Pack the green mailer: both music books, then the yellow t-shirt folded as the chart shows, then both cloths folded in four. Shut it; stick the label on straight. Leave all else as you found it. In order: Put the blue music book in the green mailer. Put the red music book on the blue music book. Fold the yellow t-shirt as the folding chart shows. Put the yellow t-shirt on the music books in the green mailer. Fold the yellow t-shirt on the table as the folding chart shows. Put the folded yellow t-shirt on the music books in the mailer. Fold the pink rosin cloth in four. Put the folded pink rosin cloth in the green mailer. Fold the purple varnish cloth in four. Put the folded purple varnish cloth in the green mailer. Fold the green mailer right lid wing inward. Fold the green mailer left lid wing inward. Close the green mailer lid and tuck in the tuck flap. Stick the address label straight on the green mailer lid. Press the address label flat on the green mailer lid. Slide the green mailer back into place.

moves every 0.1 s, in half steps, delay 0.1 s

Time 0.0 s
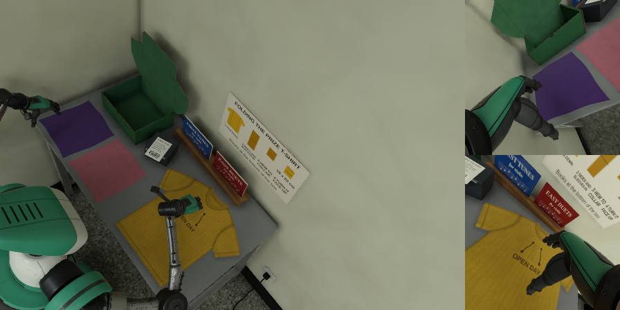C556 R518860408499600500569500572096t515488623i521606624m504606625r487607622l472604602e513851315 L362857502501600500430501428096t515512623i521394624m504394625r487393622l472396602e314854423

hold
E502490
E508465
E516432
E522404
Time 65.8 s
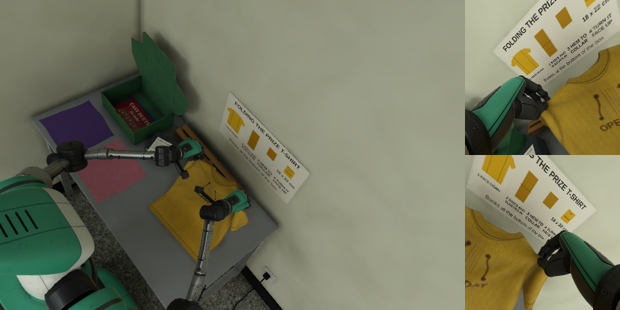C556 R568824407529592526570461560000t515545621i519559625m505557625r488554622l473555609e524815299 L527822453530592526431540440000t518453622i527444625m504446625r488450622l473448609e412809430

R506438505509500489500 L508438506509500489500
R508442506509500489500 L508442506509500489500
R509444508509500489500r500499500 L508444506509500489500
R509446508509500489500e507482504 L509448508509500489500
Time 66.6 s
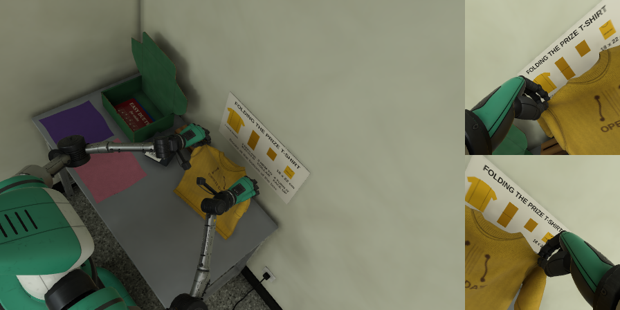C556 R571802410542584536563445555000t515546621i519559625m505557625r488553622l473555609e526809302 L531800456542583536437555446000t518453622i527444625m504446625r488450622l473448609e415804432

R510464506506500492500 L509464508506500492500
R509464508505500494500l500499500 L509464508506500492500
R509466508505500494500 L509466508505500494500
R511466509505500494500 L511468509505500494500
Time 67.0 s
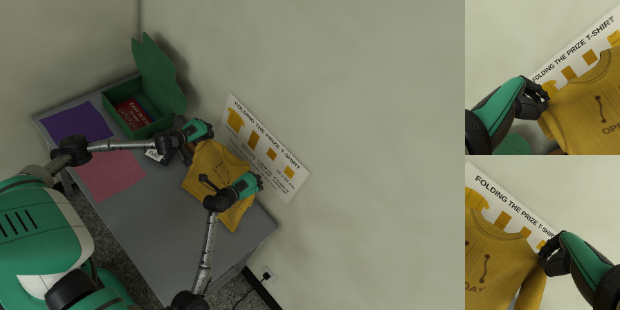C556 R574794412545580540561440552000t515546621i519559625m505557625r488553622l473555609e526807304 L533792458546579540440561448000t518453622i527444625m504446625r488450622l473448609e417802431

R511470509505500494500 L511472509505500494500e507484504
R509472508505500494500 L509472508505500494500e507486504
R508476506505500494500 L508476506504500495500
R509480505504500495500 L508478506504500495500
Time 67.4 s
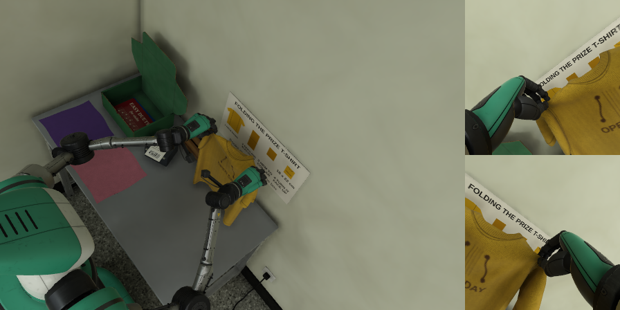C556 R576788414549576542558436550000t515546621i519559625m505557625r488553622l473555609e527805306 L535786460549576543443565450000t518453622i527444625m504446625r488450622l473448609e419799432

R506482505503500497500 L506482505
R505486504503500497500 L505488504503500497500
R502492501 L502492501
hold
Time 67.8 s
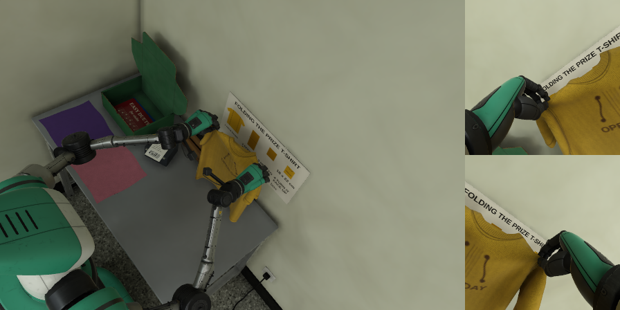C556 R577785415550574544556433549000t515546621i519559625m505557625r488553622l473554609e527804307 L537783461551574544444567451000t518453622i527444625m504446625r488450622l473448609e420799432

hold
hold
hold
hold
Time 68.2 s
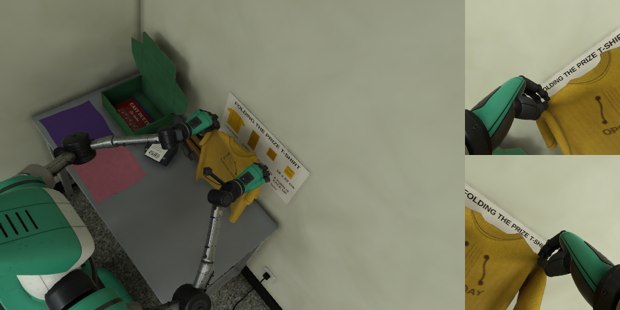C556 R577785415550574544556433548000t515546621i519559625m505557625r488553622l473554609e527804307 L537783461551574544444567452000t518453622i527444625m504446625r488450622l473448609e420799432

hold
hold
hold
hold
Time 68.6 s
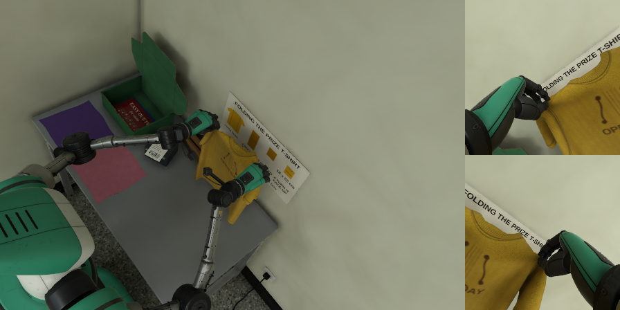C556 R577785415550574544556433548000t515546621i519559625m505557625r488553622l473554609e527804307 L537783461551574544444567452000t518453622i527444625m504446625r488450622l473448609e420799432

hold
hold
hold
hold
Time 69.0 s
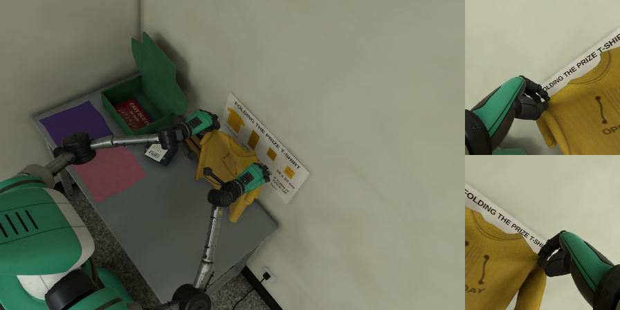C556 R577785415550574544556433548000t515546621i519559625m505557625r488553622l473554609e527804307 L537783461551574544444567452000t518453622i527444625m504446625r488450622l473448609e420799432

hold
hold
hold
hold
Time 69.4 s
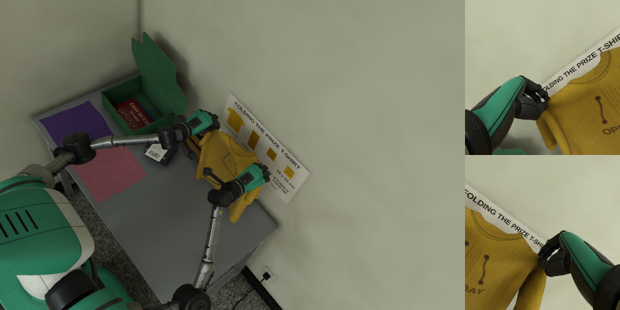C556 R577785415550574544556433548000t515546621i519559625m505557625r488553622l473554609e527804307 L537783461551574544444567452000t518453622i527444625m504446625r488450622l473448609e420799432

hold
hold
hold
hold
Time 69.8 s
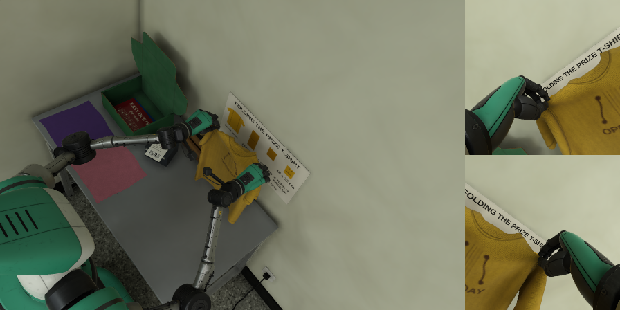C556 R577785415550574544556433548000t515546621i519559625m505557625r488553622l473554609e527804307 L537783461551574544444567452000t518453622i527444625m504446625r488450622l473448609e420799432

hold
hold
hold
hold
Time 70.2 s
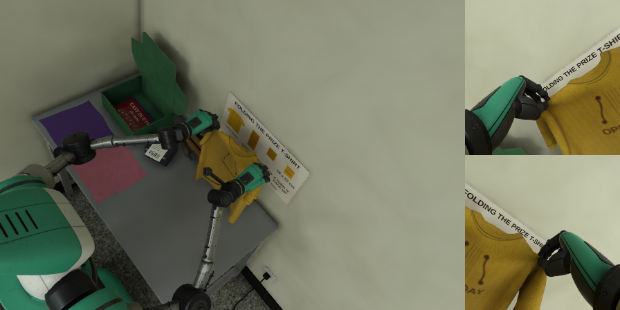C556 R577785415550574544556433548000t515546621i519559625m505557625r488553622l473554609e527804307 L537783461551574544444567452000t518453622i527444625m504446625r488450622l473448609e420799432

hold
hold
hold
hold
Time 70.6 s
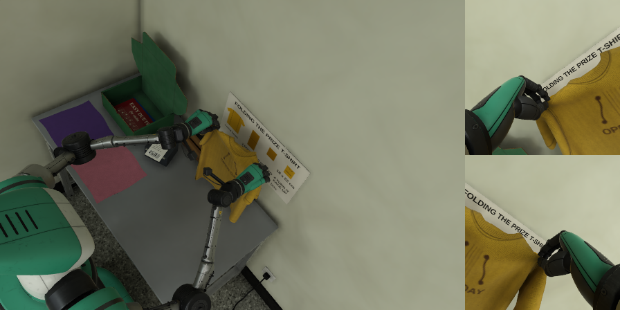C556 R577785415550574544556433548000t515546621i519559625m505557625r488553622l473554609e527804307 L537783461551574544444567452000t518453622i527444625m504446625r488450622l473448609e420799432

hold
hold
hold
hold
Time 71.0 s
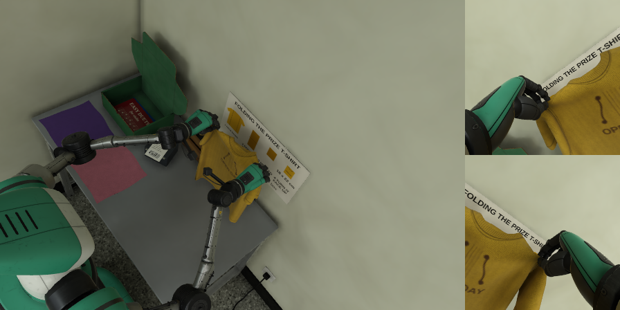C556 R577785415550574544556433548000t515546621i519559625m505557625r488553622l473554609e527804307 L537783461551574544444567452000t518453622i527444625m504446625r488450622l473448609e420799432

hold
hold
hold
hold
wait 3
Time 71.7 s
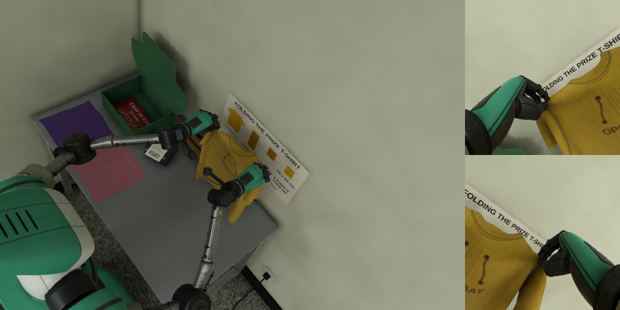C556 R577785415550574544556433548000t515546621i519559625m505557625r488553622l473554609e527804307 L537783461551574544444567452000t518453622i527444625m504446625r488450622l473448609e420799432

hold
hold
hold
hold
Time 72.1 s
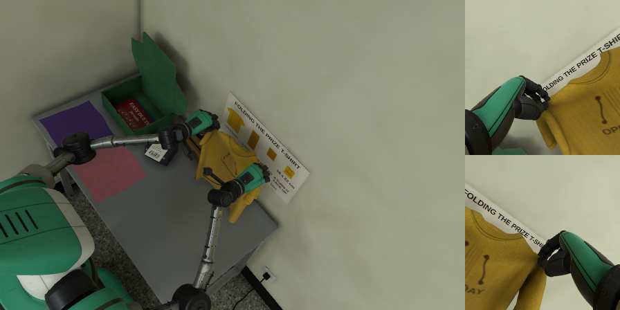C556 R577785415550574544556433548000t515546621i519559625m505557625r488553622l473554609e527804307 L537783461551574544444567452000t518453622i527444625m504446625r488450622l473448609e420799432

hold
R498500499 L500500500
R497506497 L497506497
R494514495 L494514495
R491522492 L491524492
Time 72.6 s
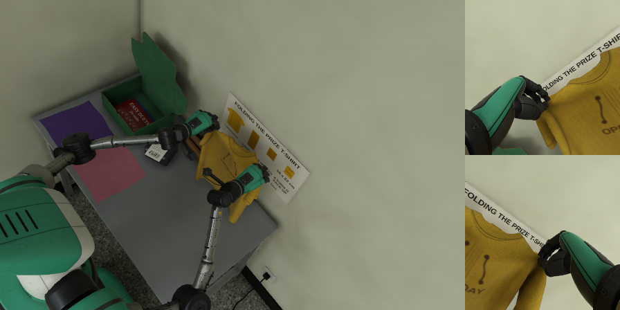C556 R577786415550574544556433548000t515546621i519559625m505557625r488553622l473554609e527805306 L536784460551574544444567451000t518453622i527444625m504446625r488450622l473448609e419799432

R489528491e500514482 L488530490
R488534490e498516477 L486532488
R485536487 L485536487
R480538486 L483536486
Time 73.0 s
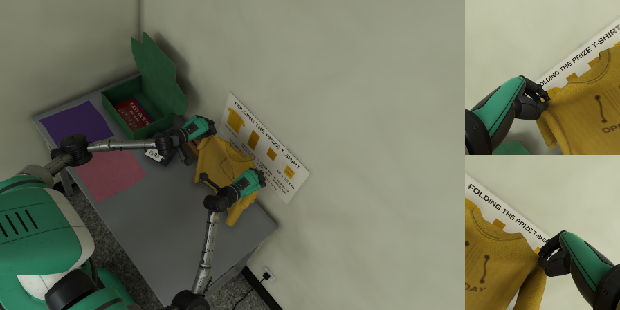C556 R574793413551574544556433548000t515546621i519559625m505557625r488553622l473554609e526809302 L534791458551574544444567452000t518453622i527444625m504446625r488450622l473448609e415803432

R482536485 L482536485
R479536482 L479536482
R474538478 L474538478
R469542474 L469540474
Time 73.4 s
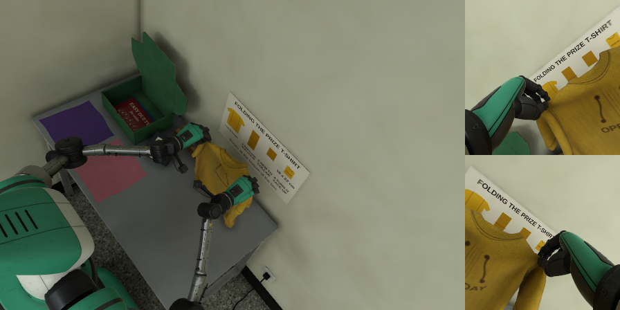C556 R570801409551574544556433548000t515546621i519559625m505557625r488553622l473554609e524814297 L529799454551574544444567452000t518453622i527444625m504446625r488450622l473448609e410808431

R466542472 L465540470e462518502
R463542469 L463542469
R462542468 L463542469
R463544469 L463544469
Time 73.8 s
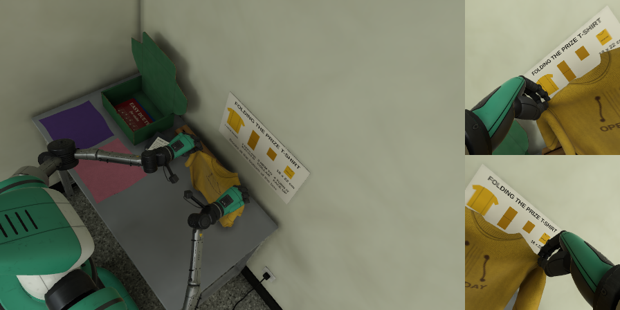C556 R562810402551574544556433548000t515546621i519559625m505557625r488553622l473554609e522820289 L522808448551574544444568452000t518453622i527444625m504446625r488450622l473448609e402813431

R465542470e489516460 L463542469
R465542470 L465542470
R465540470499500502500 L465542470
R465542470 L465542470500500503500
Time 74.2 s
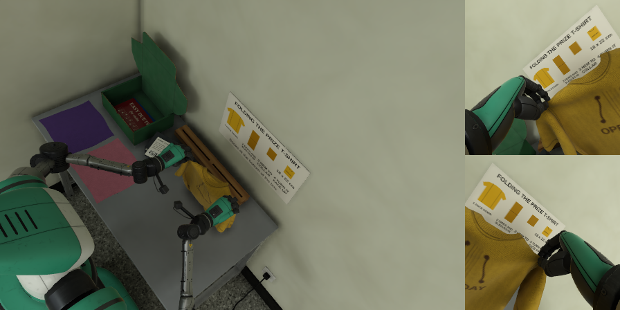C556 R555819396550574544557433548000t515546621i519559625m505557625r488553622l473554609e519824281 L515817442551574544444568452000t518453622i527444625m504446625r488450622l473448609e395817429

R466540472499500502500 L465540470499500504500
R466540472497500503500 L466540472497500503500e469506497
R465540470 L466540472
R465542470497500503500 L466542472497500503500
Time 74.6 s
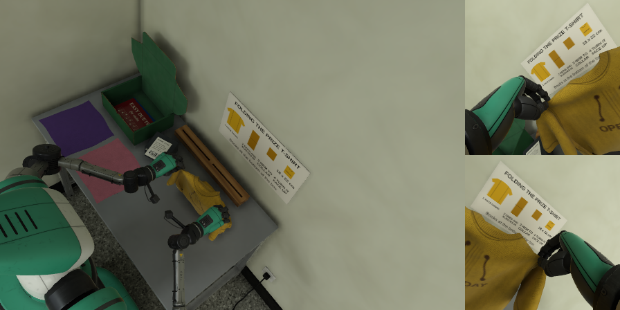C556 R548827390549576543558435549000t515546621i519559625m505557625r488553622l473554609e516827274 L508825436550575544443566451000t518453622i527444625m504446625r488450622l473448609e388819428

R466540472497500503500 L466540469
R465538473497500503500 L465540470497500503500
R466538472497500503500 L466538472496500505500
R468538473496500505500e490502471 L468538473496500505500
